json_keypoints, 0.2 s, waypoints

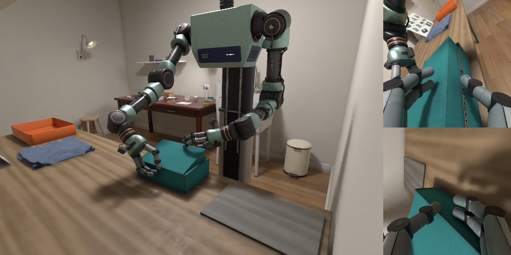R 575 0 870, -7 75 -66, 26 -62 -74, 19, tips 0 -19 146, 12 18 146, -12 16 146. L 406 31 911, 36 -85 -38, -78 -5 -62, 42, tips 0 30 145, 12 -29 147, -12 -29 146. Base. Camera 1030 514 1230, -76 -58 -29, -60 80 -2
{"right": {"points": [583.3, -89.5, 948.6, 569.4, 12.4, 883.9, 579.7, -11.8, 855.2], "thumb": [0.0, -18.9, 145.5], "index": [11.5, 18.0, 146.2], "middle": [-11.5, 16.4, 146.4]}, "left": {"points": [362.8, 133.4, 956.8, 381.9, 29.5, 892.1, 430.0, 32.7, 930.5], "thumb": [0.0, 29.9, 145.4], "index": [11.5, -28.8, 146.6], "middle": [-11.5, -28.8, 146.4]}, "base": [0.0, 0.0, 0.000]}

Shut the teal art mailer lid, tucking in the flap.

{"right": {"points": [583.2, -89.3, 948.7, 569.4, 12.5, 883.8, 579.5, -11.3, 855.5], "thumb": [0.0, -19.5, 145.0], "index": [11.5, 17.9, 146.0], "middle": [-11.5, 14.9, 145.9]}, "left": {"points": [366.5, 134.4, 957.3, 375.0, 29.8, 891.5, 428.5, 32.9, 922.6], "thumb": [0.0, 29.5, 145.2], "index": [11.5, -29.5, 146.6], "middle": [-11.5, -29.6, 146.4]}, "base": [-0.1, 0.0, 0.000]}
